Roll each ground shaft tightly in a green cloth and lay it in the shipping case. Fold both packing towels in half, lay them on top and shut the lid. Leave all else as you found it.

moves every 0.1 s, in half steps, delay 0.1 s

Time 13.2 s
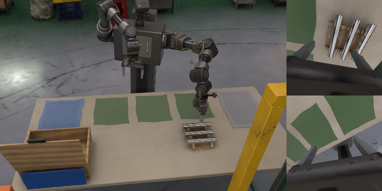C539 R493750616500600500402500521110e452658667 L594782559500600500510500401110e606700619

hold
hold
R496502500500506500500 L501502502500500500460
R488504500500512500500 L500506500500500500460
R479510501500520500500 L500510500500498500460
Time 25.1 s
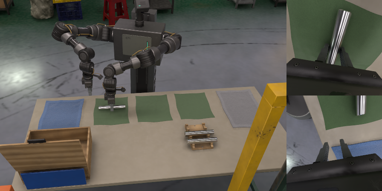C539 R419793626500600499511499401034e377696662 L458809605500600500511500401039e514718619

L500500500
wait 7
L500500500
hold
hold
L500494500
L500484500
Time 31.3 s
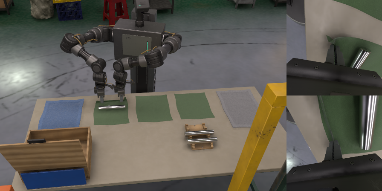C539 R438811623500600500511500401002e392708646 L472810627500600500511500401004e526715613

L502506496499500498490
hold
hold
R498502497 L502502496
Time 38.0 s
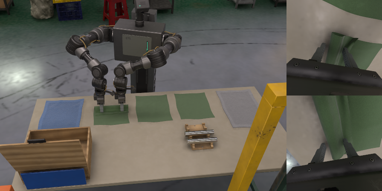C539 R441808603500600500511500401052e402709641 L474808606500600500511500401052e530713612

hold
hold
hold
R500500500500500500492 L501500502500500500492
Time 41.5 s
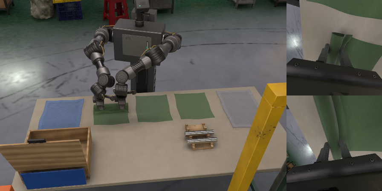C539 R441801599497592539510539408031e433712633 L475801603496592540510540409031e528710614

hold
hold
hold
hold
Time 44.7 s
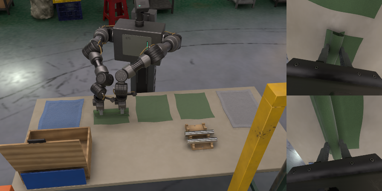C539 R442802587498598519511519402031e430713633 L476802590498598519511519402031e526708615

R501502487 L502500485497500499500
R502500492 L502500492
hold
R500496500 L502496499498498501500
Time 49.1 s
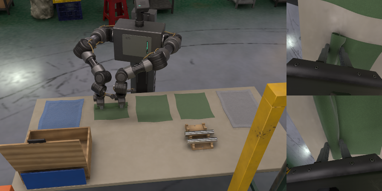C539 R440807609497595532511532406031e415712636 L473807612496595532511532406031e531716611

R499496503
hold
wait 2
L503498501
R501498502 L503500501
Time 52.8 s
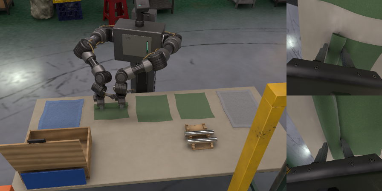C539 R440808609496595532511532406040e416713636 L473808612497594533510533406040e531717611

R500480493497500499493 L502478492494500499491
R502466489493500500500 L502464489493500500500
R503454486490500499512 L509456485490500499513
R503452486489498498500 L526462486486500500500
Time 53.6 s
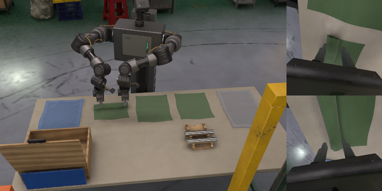C539 R440796605497598521513521403043e412704639 L481797608498598519511519402042e540706610

R501482494479490497500 L565492494485500498500
R501484494479490497500 L562492493485500498500
R501484494482490497503 L556492495485500498500
R500482493482490497500 L547494496487500499500
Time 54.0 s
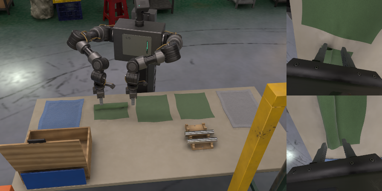C539 R440793604498600507520507402046e405700642 L494795607499600508511508401042e551701609

R500484496482492497500 L538494497492500498500
R501486497483492496500 L527496497494500499500
R501488497486494497500 L518498498
L509500499497500499500
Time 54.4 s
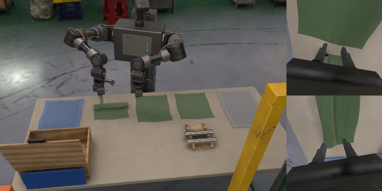C539 R441790603500600495526495404049e399697646 L502794606500600501511501401042e558699609

hold
hold
R500500500
hold
R500500500500498500503
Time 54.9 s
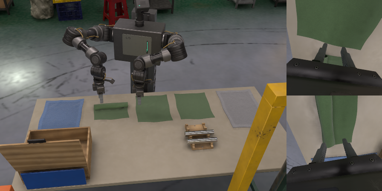C539 R441789602501600491528492404049e398697647 L503794606500600500511500401042e559699609

R503500501497494502500
R503500501496490505507
R507500503491484508500
R507500503488478510504
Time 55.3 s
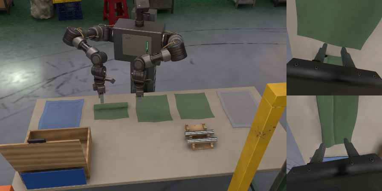C539 R441789602499599489532490406056e398697647 L503794606500600500511500401042e559699609

R509498504486474511500e511484502
R509498504484472512505e515482502
R511498502484470512500 L500498500
R514500503484470512505
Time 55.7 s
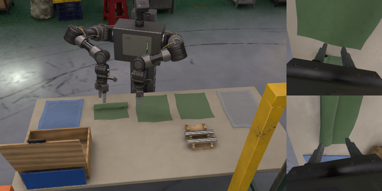C539 R443789603494598479550484415065e400694647 L503794606500600500511500401042e559699609

R511498502485470514500
R511498502484470515505
R512498504483470514500
R514498503484470512505
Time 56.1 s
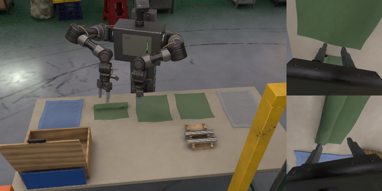C539 R445789603491594467568481429075e403692647 L503794606500600500511500401042e559699609

R514498503484470512500
R514498503484470512505
R512500504484470512500
R512498504484470512505e519494497
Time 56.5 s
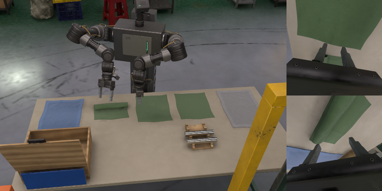C539 R448788604491589454583481447085e406691646 L503794606500600500511500401042e559699609

R514498503483470514500
R514496503483472514505
R515498505484472512500
R515498505485470514505
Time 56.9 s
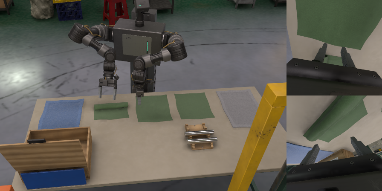C539 R451788605494582443593484467095e409690645 L503794606500600500511500401042e559699609

R515498505485470514500
R514498503484470512504
R515498505484470512500
R515498505484470512504
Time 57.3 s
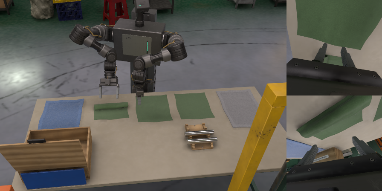C539 R454788605500575434599491489104e410692644 L503794606500600500511500401042e559699609

R514498503484474512500
R512498504486478511500
R509498504491482508500
R507498503494488506500
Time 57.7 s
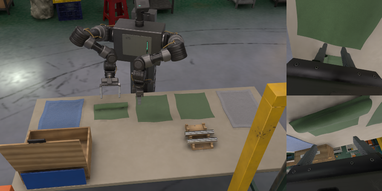C539 R456787606506568427600499507108e411694643 L503794606500600500511500401042e559699609

R503500501497494502500
hold
hold
hold
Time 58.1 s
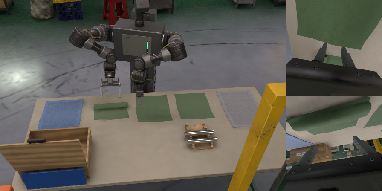C539 R457787606508567426599501511108e410696642 L503794606500600500511500401042e559699609

hold
R504502500499498498500
R512506497495496496500
R521514496490492492500e479550490
R528518496485490491500e467580485
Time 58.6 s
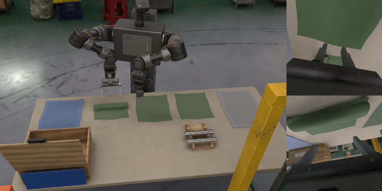C539 R458788606510565425599499513108e409697642 L503794606500600500511500401042e559699609

R526520496479490490500e457598489
R520518494475492490500e452612492
R512518497471496492500e451626501
R500516500471502495500e451632512
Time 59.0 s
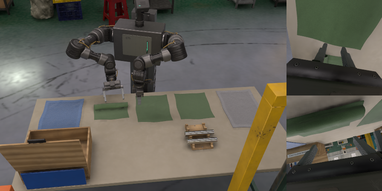C539 R463792605519553417598495519108e402715640 L503794606500600500511500401042e559699609

R486514504472506497500e458628520
R477514508474510500500e462616526
R473512510478510502500e472596527
R475508509483510504500e480572525
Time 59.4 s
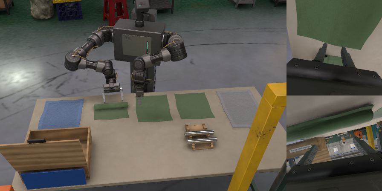C539 R460795605515537408599497515108e393740643 L503794606500600500511500401042e559699609

R482506509488508503500
R490502504
R498500501498502501500
hold
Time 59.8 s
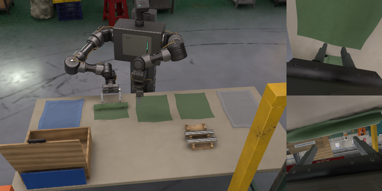C539 R457796607511531405599500511108e390750647 L503794606500600500511500401042e559699609

R500500500
hold
B498500500
B489500500
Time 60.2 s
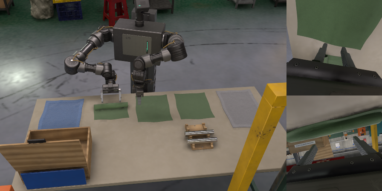C539 R457796607510531405599500511108e390750647 L503794606500600500511500401042e559699609

B474500500
B460500499
B451500499
B450500499
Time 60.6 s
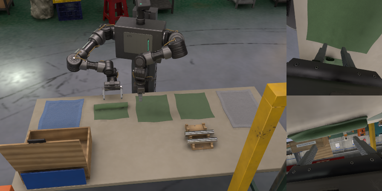C539 R459796618510531406599500511108e392750656 L506794618500600500511500401042e561699619

B457500499
B473500499
B489500500
hold
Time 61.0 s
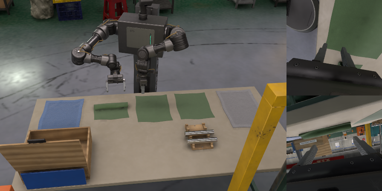C539 R463795635510531405599500510108e395750674 L509793634500600499511499401042e565699636

hold
hold
hold
hold
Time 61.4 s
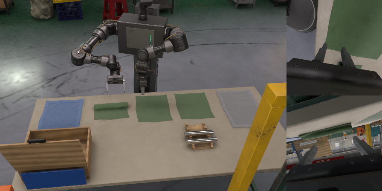C539 R463796634510531405599500511108e395750675 L509794633500600500511500401042e565699636

hold
hold
hold
R500502500503502501500
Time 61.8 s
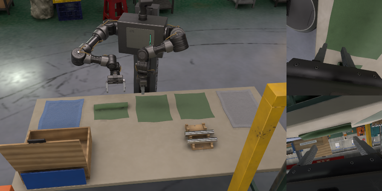C539 R463796634510531405599500511108e395750675 L509794633500600500511500401042e565699636

R498508497506504501500e493502504
R496516493508506502500e492502505
R496522490512506504500e488502508
R499522487514506503500e484506512
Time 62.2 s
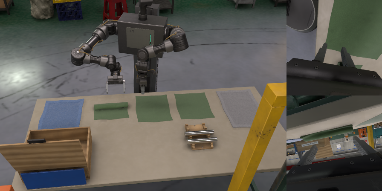C539 R462798633507535407600501508108e394751675 L509794633500600500511500401042e565699636

R503520482515504502500e481506515
R505516475514502500500e479508516
R508506469512500497500e477508520
R507494460507498496500e476506522
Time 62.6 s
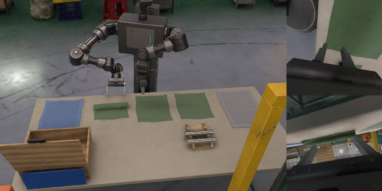C539 R463802629503544410600501505108e391753678 L509794633500600500511500401042e565699636

R506482454502494496500e475504521
R503470448497492495500e477500520
R496458446491492496500e480498517
R488450444486494497500e480500517
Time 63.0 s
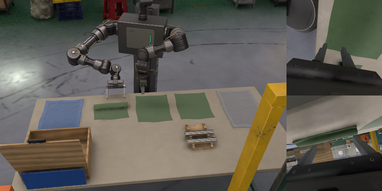C539 R463799619508545411600498508108e386755683 L509794633500600500511500401042e565699636

R481448448483496499500e482500516
R475448454483496499500e482500516
R476456463484498501500e488498510
R478464473487500501500e491500508
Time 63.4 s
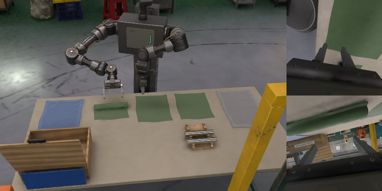C539 R459789609511536407599499511108e382756686 L509794633500600500511500401042e565699636

R488478484491500501500e496502505
hold
hold
R500500500
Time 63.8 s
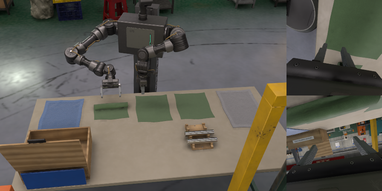C539 R457785607510531405599500511108e381756688 L509794633500600500511500401042e565699636

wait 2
R500506500
R500512500
R501522502
R501528502
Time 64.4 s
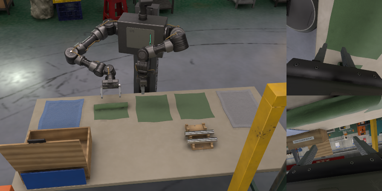C539 R457787607510531405599500511108e381756688 L509794633500600500511500401042e565699636

R501536502
R500540500
R500538500
R500534500
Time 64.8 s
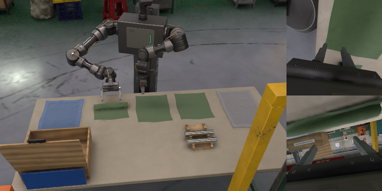C539 R457793607510531406599500511108e383760688 L509794633500600500511500401042e565699636

R500526500
R500518500
hold
hold
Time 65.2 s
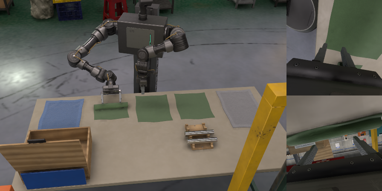C539 R457799607510531405599500511108e384764688 L509794633500600500511500401042e565699636

hold
R501500502
R501502502
R500504500
R500504500
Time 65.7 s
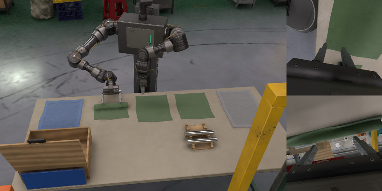C539 R457800607510531405599500511108e385764688 L509794633500600500511500401042e565699636

R500504500
R501504502
R500504500
R500504500
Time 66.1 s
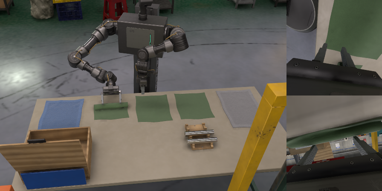C539 R457800607510531405599500511108e385765688 L509794633500600500511500401042e565699636

R500504500
R500506500
hold
hold
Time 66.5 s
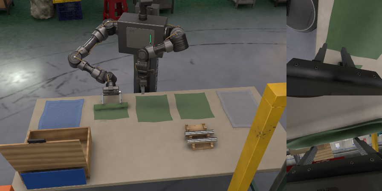C539 R457801607510531405599500511108e385765688 L509794633500600500511500401042e565699636

hold
R499504503
hold
R500506500
R500506500
R500506500
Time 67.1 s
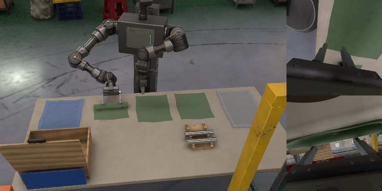C539 R457801607510530405599500511108e385765688 L509794633500600500511500401042e565699636

R501506497
R500508493
R501508487
R501508483504500500500
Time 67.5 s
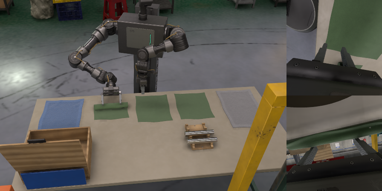C539 R457801606510530405599500511108e386765688 L509794633500600500511500401042e565699636

R503508482
R502508480
R502506480503500501500
R503508479
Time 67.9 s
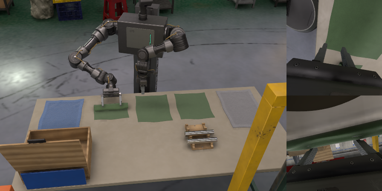C539 R458802602510531406599500511108e386765687 L509794633500600500511500401042e565699636

R503506479503500501500
R503506479
R500506478503500501500
R500506478
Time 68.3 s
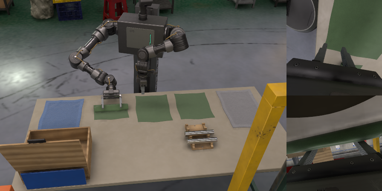C539 R458803598510533406599501511108e388765685 L509794633500600500511500401042e565699636

R500506478503500501500
R503506479
R502506477502500499500
R503506479502500499500
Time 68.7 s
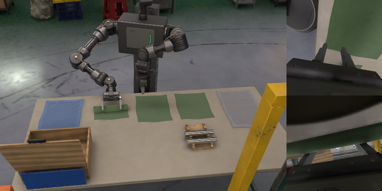C539 R459804594510534407599501511108e389765684 L509794633500600500511500401042e565699636

R500506478
R502506480503500501500
R502506477
R503504479502500499500
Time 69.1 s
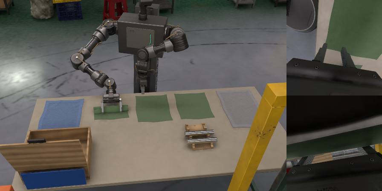C539 R459805590510535407599501511108e392765683 L509794633500600500511500401042e565699636

R502504480502500499500
R502506480
R502504480502500499500
R503504482
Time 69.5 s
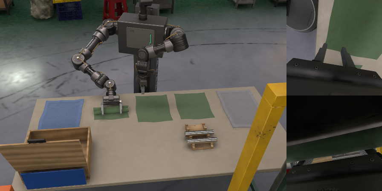C539 R459806585510536407599500511108e394765681 L509794633500600500511500401042e565699636

R501504487
R501506490
R500504493
R501504494
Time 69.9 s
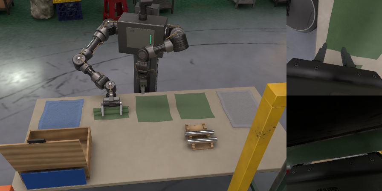C539 R460807582510537408599501511108e396765680 L509794633500600500511500401042e565699636

R501504497
hold
hold
R500496500500500500500
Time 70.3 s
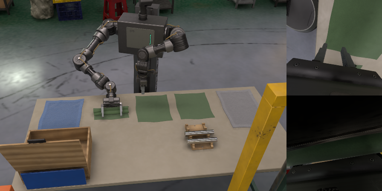C539 R460807582510537408599501511108e396765679 L509794633500600500511500401042e565699636

R500492500
R499486506498502497500
R499482513
R498480523496500498500
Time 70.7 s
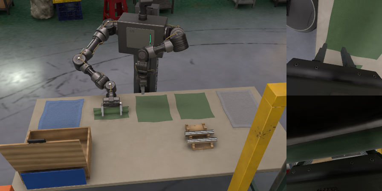C539 R460806582510537408599501511108e396765680 L509794633500600500511500401042e565699636

R496482531
R495486534496500498500
R495486534494500499500
R495486534494500499500
